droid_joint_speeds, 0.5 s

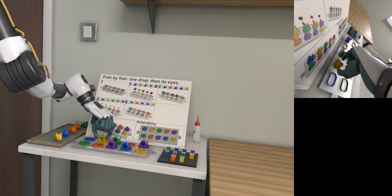R joints -15 30 93 -7 -86 107, 268 -509 38, 2 0 -100, -16 -99 0, 20, tips 15 22 125, 15 72 126, 6 43 74, -10 41 66, -22 39 59. Torso joints 461. Base. Camera -756 -734 336, 99 5 -13, 6 -100 6

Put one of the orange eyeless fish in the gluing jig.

[0.11, -0.31, 0.26, -0.36, -0.03, -0.54, 0.79, 0.000, 0.000, 0.000, 0.000, 0.000, 0.000, 0.000, 0.000, 0.000, 0.000, 0.000, 0.000, 0.000, 0.000, 0.000, 0.000, 0.000, 0.000, 0.000]
